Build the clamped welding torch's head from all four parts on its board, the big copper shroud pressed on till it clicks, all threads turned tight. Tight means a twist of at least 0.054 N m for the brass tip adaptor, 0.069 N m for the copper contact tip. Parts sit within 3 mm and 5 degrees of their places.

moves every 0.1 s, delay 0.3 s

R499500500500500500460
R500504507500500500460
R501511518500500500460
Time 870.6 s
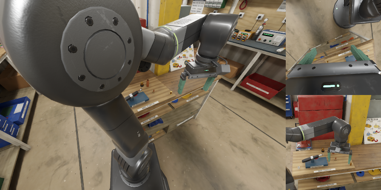C543 R555575337500600500401500483110e483507279

R503520530
R504527540500500500460
R504531544500500500460
R504532545
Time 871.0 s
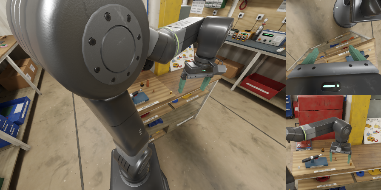C543 R555578342500600500401500483087e485507281

R504533545
R505533545
R505534544
R504533543
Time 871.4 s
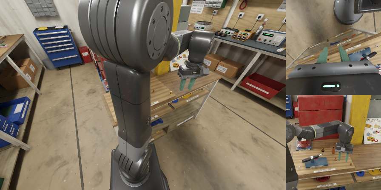C543 R557591361500600499401500483036e495507294

R504534543
R504534543
R504534543
R504534542
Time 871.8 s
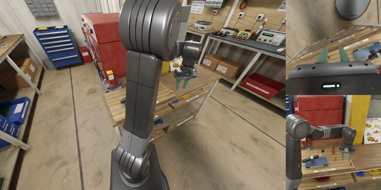C543 R559606379500600499401500483036e504511312

R504534542
R504534541
R504535541
R504535541
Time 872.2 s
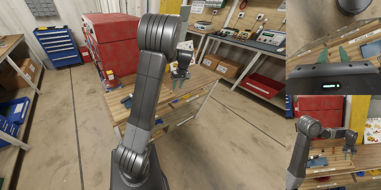C543 R561621398500600499401500483036e511519330

R504534540
R503533538
R502529532
R502522523
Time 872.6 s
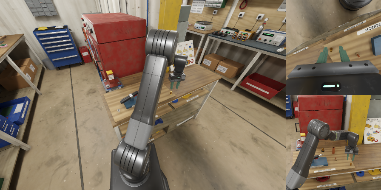C543 R564637416500600499401500483036e517531348

R501513513
R500507504
hold
hold
